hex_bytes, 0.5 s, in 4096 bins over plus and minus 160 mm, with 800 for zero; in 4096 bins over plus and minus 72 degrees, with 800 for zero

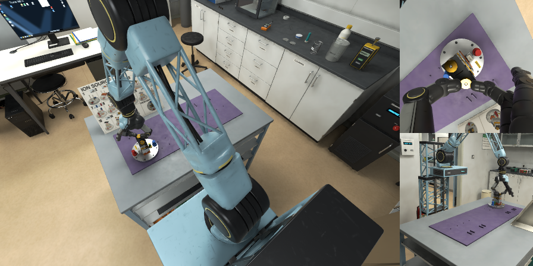R -328 787 577, 0 100 -1, -99 0 13, 16, tips 0 -22 157, 30 104 172, 0 18 159, -30 104 172. Base. Camera 913, 0 80 61, 100 0 0

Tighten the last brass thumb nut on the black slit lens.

7FA7FB7FF7FD8009DDDFE8007878388008497D68008BD85F8008437CF800800800
